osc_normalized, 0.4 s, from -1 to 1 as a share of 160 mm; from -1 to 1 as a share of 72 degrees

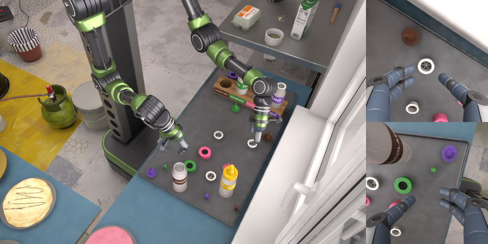R 463 -278 108, 0 1 -100, -96 -29 -1, 41, tips 0 -30 145, 12 29 147, -12 29 146. L 690 -8 73, 0 -1 -100, 50 -87 1, 42, tips 0 30 145, 12 -29 147, -12 -29 147. Base. Camera 885 -777 1137, -36 49 -79, 81 59 -1

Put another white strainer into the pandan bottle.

[-0.174, -0.409, -0.160, -0.003, -0.007, -0.054, 0.34, 0.000, 0.000, 0.000, 0.000, 0.000, 0.000, 0.000, 0.000, 0.000, -0.003, -0.004, 0.001, 0.000, 0.000, 0.000, 0.34, 0.000, 0.000, 0.000, 0.000, 0.000, 0.000, 0.000, 0.000, 0.000, 0.000, 0.000, 0.000]
